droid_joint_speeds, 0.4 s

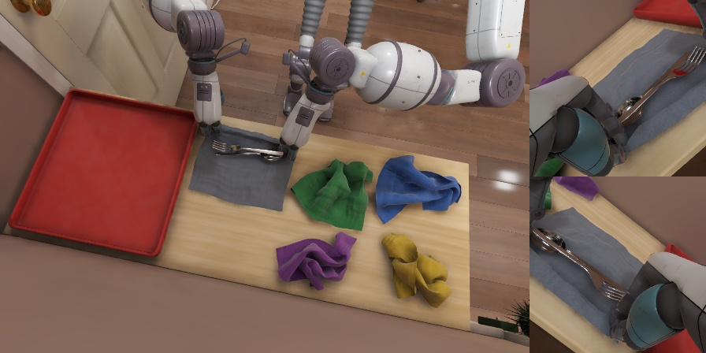R joints 40 61 -18 125 41 -71 37, 628 -342 20, 1 0 -100, 100 7 1, 0, tips 19 51 153, 26 63 155, 6 58 153. L joints 84 20 -71 113 26 -90 63, 649 -129 20, -1 0 -100, -97 25 0, 0, tips 21 -51 151, 30 -68 154, 6 -65 152. Torso joints 400. Base. Camera 980 -177 765, -29 -1 -96, -14 99 3

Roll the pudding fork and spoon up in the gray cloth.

[0.08, 0.00, 0.01, 0.01, 0.05, -0.07, -0.01, 1.00, 0.000, 0.000, 0.000, 0.000, 0.000, 0.000, 0.000, 0.000, 0.000, 0.03, -0.01, 0.04, 0.02, 0.04, -0.05, -0.02, 1.00, 0.000, 0.000, 0.000, 0.000, 0.000, 0.000, 0.000, 0.000, 0.000, 0.000, 0.000, 0.000, 0.000]
